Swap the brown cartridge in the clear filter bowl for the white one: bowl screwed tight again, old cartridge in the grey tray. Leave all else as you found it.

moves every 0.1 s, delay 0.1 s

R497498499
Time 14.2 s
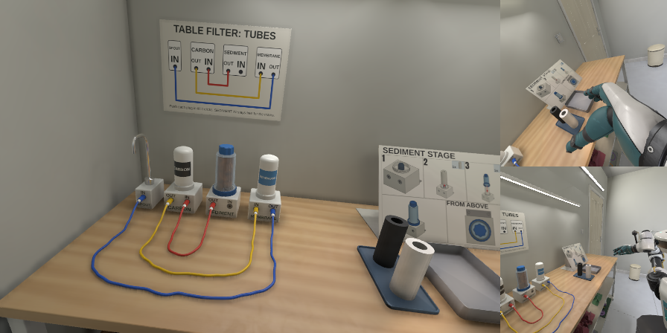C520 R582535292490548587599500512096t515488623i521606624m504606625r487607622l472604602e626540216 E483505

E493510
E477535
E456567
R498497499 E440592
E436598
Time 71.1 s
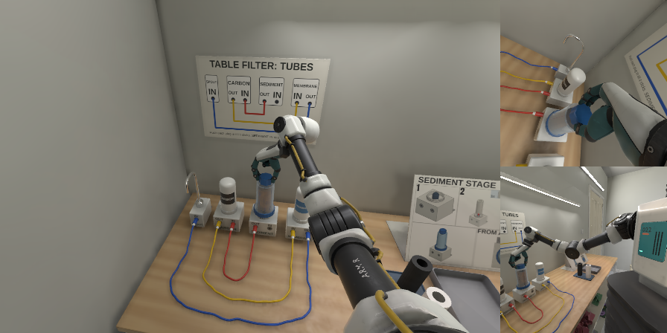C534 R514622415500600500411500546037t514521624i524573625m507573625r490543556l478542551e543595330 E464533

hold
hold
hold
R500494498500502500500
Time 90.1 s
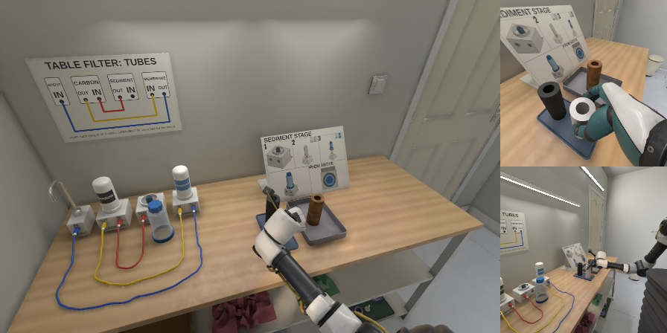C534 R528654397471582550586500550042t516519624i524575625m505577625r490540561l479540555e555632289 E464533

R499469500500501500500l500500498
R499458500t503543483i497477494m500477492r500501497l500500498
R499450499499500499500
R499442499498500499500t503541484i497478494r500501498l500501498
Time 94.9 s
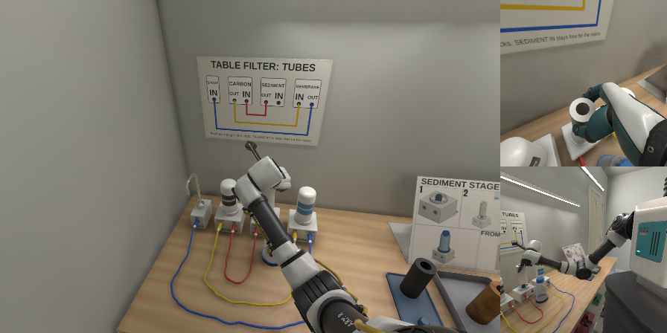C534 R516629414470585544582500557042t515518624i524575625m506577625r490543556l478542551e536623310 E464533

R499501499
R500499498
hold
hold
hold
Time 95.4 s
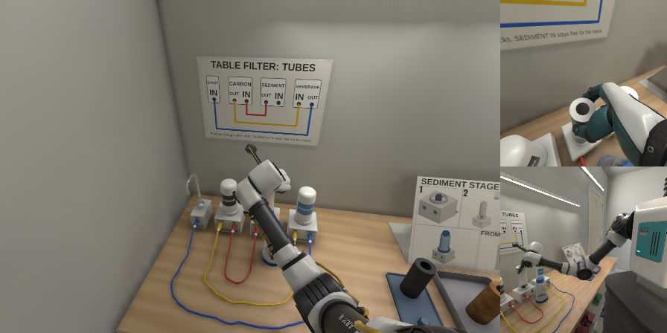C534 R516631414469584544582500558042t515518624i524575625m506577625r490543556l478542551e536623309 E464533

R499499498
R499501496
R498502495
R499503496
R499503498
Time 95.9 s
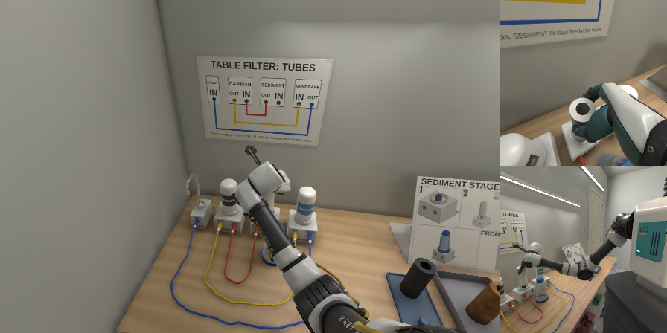C534 R516632413469584544582500558042t515518624i524575625m506577625r490543556l478542551e537624308 E464533

R500504499
R500503499
R500504498
R500504498
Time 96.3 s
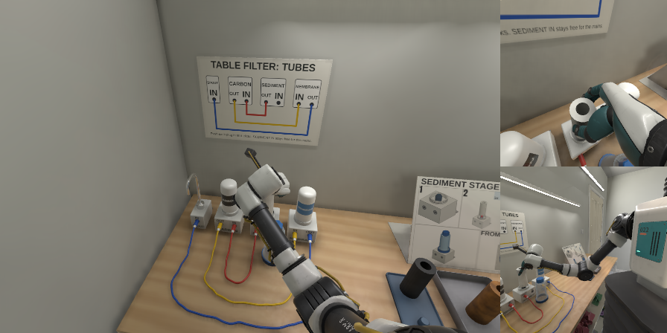C534 R515634413469584544582500558042t515518624i524575625m506577625r490543556l478542551e537625307 E464533

R500504498
R500504499
R500504499
R500503498
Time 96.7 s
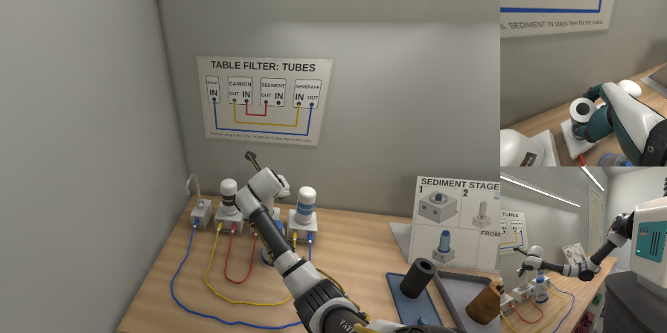C534 R515637413469584544582500558042t515518624i524575625m506577625r490543556l478542551e537625306 E464533

R500503498
R499504498
R499504499
R500503499
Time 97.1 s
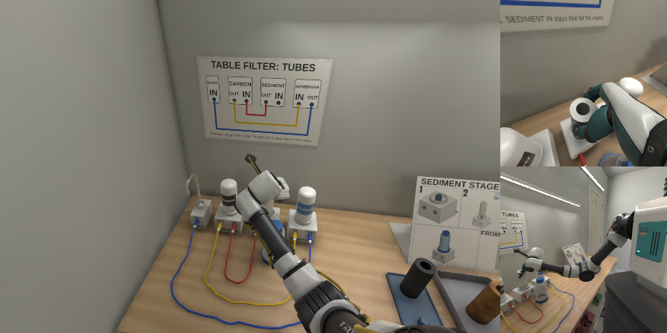C534 R515639413469584544582500558042t515518624i524575625m506577625r490543556l478542551e537626306 E464533

R500503498
R500498499
hold
hold
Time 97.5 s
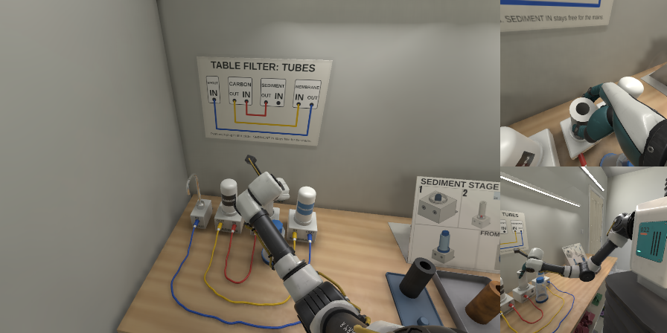C534 R516639414469584545582499558042t516518624i524575625m506577625r490543556l478542551e537626306 E464533

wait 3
Rt501528493i498485497m500485496
Rt500507499i499496499m500496499
R499498498500499500500t500498500i500502500m500501500
Rt500497500i500504500m500504500
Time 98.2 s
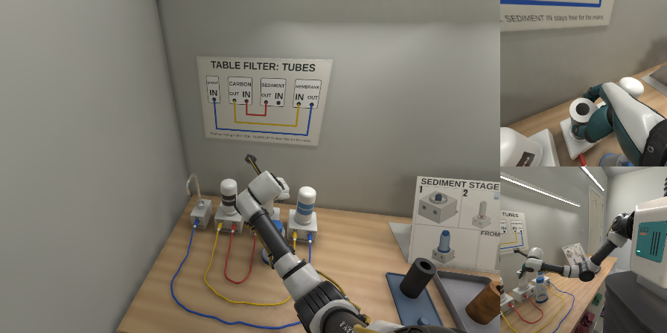C534 R516639413469584544582500558044t516517625i523575625m506577625r490543556l478542551e537626306 E464533

Rt500493499i500507500m500507500r500500501l500500501
Rt500486499i500514500m500515500r500498504l500498504
R501494497t500489500i500509500m500509500r500499503l501497504
R503488494t500495500m500503500r500498506l500499503
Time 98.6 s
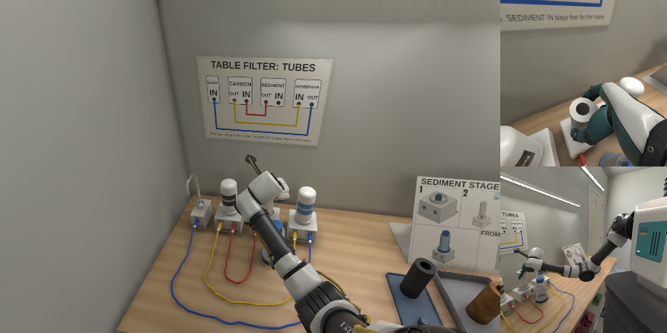C534 R515639413469584544581500558065t516507624i524586626m506588626r490542558l478541553e537626305 E464533

R506479490501501501500i500499500l501498503
R509474486501500501500t499502500r500500504l501498503
R510470479498495499500r500501503l501499503
R510471472495490496500t500501500r500500502
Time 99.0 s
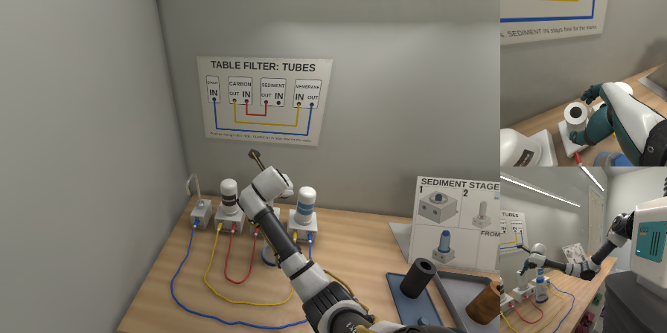C534 R518631409468584545581500558068t515505624i524587625m506588626r490541563l479538557e541626305 E464533

R507482468490485491500r500500502
R503495469487481488500t500501500l500500501
R499504472486480486500r500500501l500500501
R498507473487480485500
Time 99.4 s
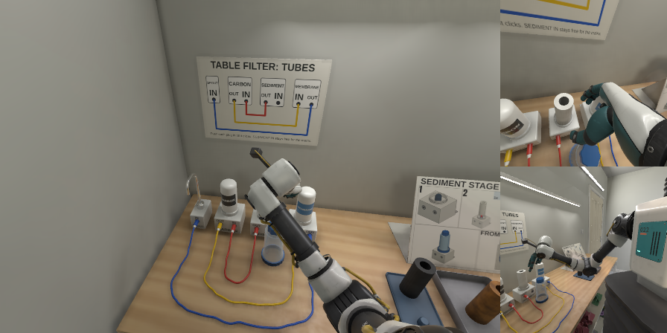C534 R520627396473593523564500577066t515506624i524587625m506588626r490541566l478539559e552624305 E464533

R498508473489480484500
R498507473490480484500
R498506476492483486500
R498505480494486488500
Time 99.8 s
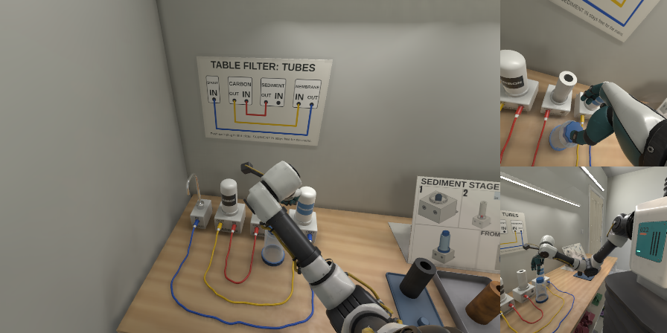C534 R521630386488599506544500590066t515506624i524587625m506588626r490541566l478539559e552625303 E464533

R498504486496490491500
R498502490497493493500
hold
hold
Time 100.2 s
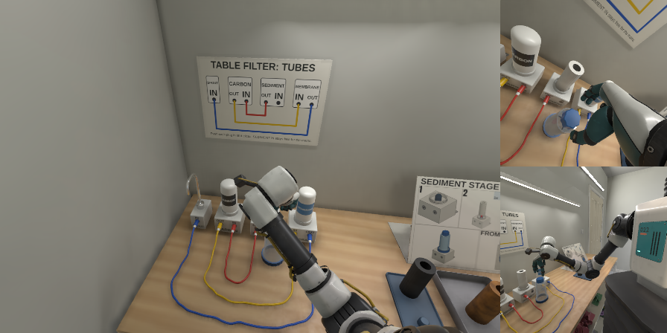C534 R521632381500600500532500595066t515506624i524587625m506588626r490541566l478539559e550628301 E464533

R499498499
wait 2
R499505499t500505500i500495500m500495500
R499513499
R499522499t500502500i500500499m500499500
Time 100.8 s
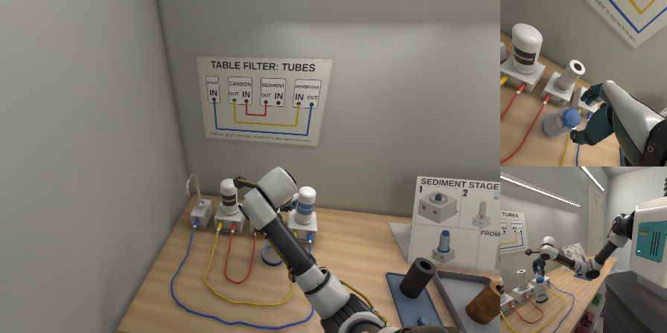C534 R521635380500600500532500595060t515509624i524584625m506584626r490541566l478539559e550628299 E464533

R499525499t500511500i500496500m500495499r500500499l501501499
R499522498t500501500i500499500m500499500r500499500l501500500
R499514498501499500500t500509500i500494500m500495499r500500499l500500499
R499506499t500496500i500501500m500501500r500500501l500500501
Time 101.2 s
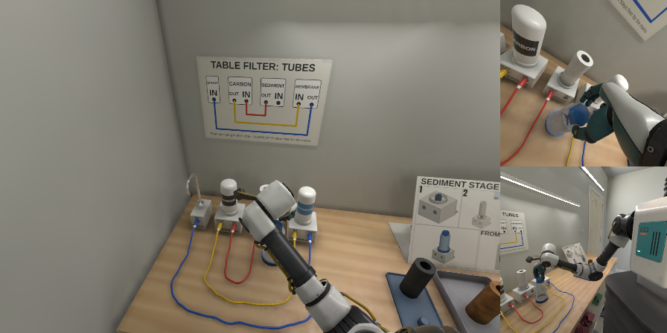C534 R521643380500600500532500595052t515515624i524582625m506582625r490540566l479539559e550631296 E464533

Ri500501500
hold
hold
hold
Rt500512500i500488500m500488500
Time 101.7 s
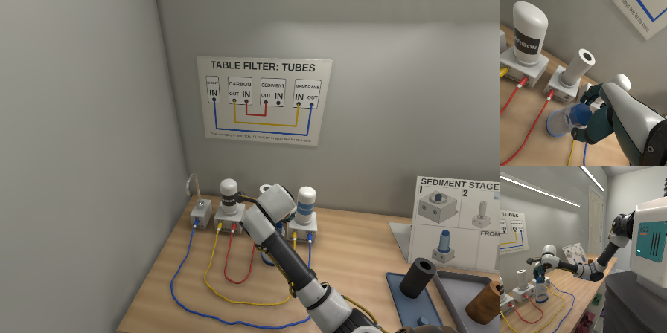C534 R520644380500600500531500595056t515512624i524582625m506582625r490541566l479539560e550631294 E464533

hold
Rt500512500i500488500m500488500
Rt500502500i500501500m500500499r500500499
Rt502519495i499494498m500494497r500500498l500500498
R499498499t503536488i498486496m500486494r500500497l501500497
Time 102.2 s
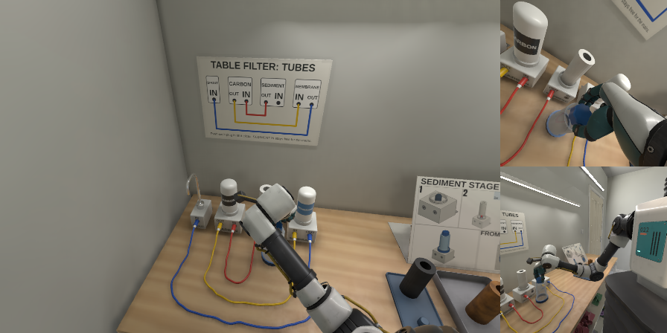C534 R520644381500600500532500595040t515519625i524573626m506573626r490541566l479539560e550631294 E464533

R499495499500499500500t504541483i498480494m499480492r500500497
R499490499500497500500t504538485i498479494r500500497l501501497
R499482499500494500500t505540483i497475493m499476492r500500497
R499474499500491499500r500500497l500500498
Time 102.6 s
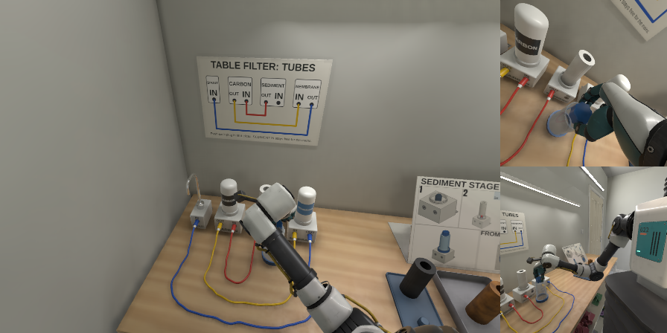C534 R520643380500600500530500595036t515523624i524574625m505574624r490541563l479539556e551631295 E464533

R499464499500488500500m500477492r500500497l500500498
R500457499500486500500
R500451500500483500500t504539485i498478494m500480493r500501497l500501498
R499447501500482500500t503537486i498479494m500482493l500501498
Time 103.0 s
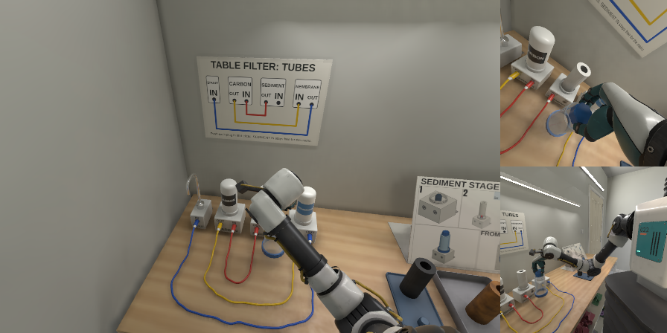C534 R520631380500600500515500599035t515522624i523573625m505573625r490540560l479540554e557625301 E464533

R498444502500482500500t503535487i498480495m500483494r500501498
R498443503500482500500t503533488i498481495r500501498
R497443506500483500500t503531490i498482496m501484495l500501499
R497445509500484501500t502530490i498483496m501485495r499501499
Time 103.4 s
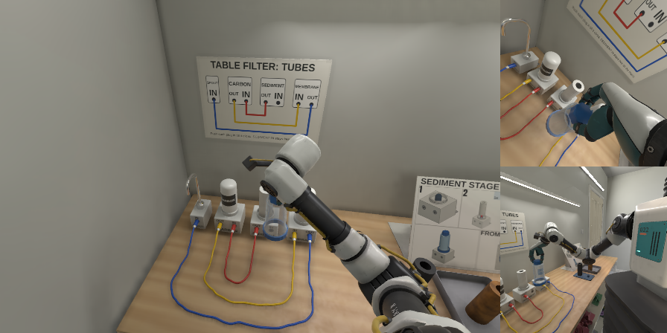C534 R520610381501600500490500600036t515522624i524573625m505573625r490542557l478541552e569609312 E464533

R495453515500483501500r499501499
R495463521500482500500t502529491i498484496
R494476525500481500500
R494484527500481500500
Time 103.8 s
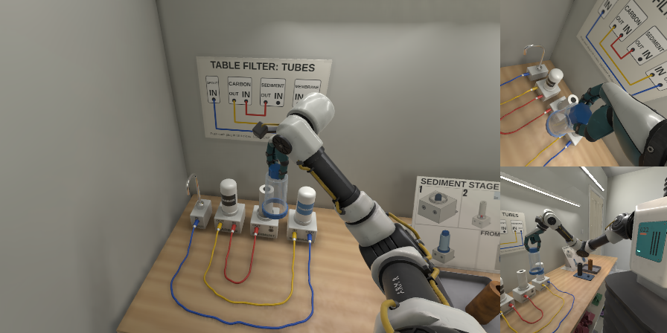C534 R519592387500600500467500594036t515522624i524573625m506573625r490543556l478542551e567599321 E464533

R495491527500481500500
R495494528501481501500t503531490i498483496
R494496528501481501500t504532489m499484494
R494497528501482500500t504533489i497482495m499483494
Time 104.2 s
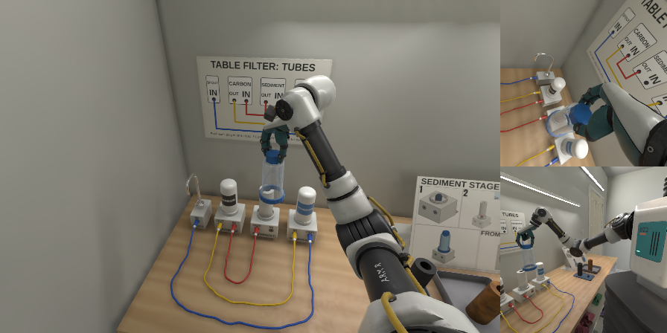C534 R518588398500600499443501582036t514522624i524572625m506573625r490543556l478542551e556595328 E464533

R495497526501483500500
R496499523501484500500
R497502518501487500500t504534488
R497506512501491500500i498481495
